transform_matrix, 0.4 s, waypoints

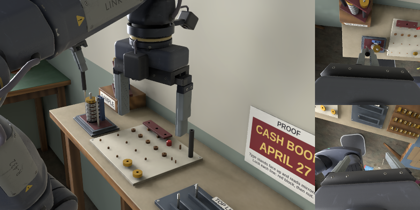R 232 -306 300, 0 0 -100, 0 -100 0, 110. L 572 258 182, 23 -12 -96, -32 -95 4, 13. Camera -198 -657 567, 72 56 -41, 62 -79 0
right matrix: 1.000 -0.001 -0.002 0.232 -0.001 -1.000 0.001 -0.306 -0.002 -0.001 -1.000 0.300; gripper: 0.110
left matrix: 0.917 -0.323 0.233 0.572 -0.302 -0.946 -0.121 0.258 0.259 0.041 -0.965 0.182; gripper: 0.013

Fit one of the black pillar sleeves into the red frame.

right matrix: 1.000 -0.001 -0.001 0.232 -0.001 -1.000 0.001 -0.305 -0.001 -0.001 -1.000 0.300
left matrix: 0.916 -0.323 0.237 0.571 -0.312 -0.946 -0.085 0.255 0.252 0.004 -0.968 0.148; gripper: 0.000
